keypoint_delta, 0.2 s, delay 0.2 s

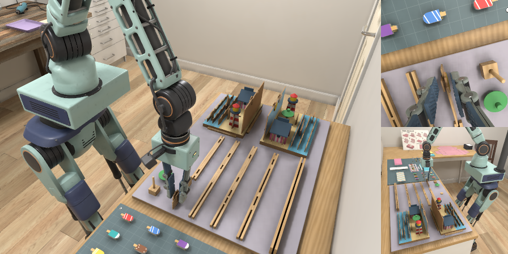R -31 602 520, 0 100 0, -89 0 46, 23. Base. Camera 662, 0 60 80, 100 -1 0

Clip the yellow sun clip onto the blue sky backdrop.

R499499500481501510520501490
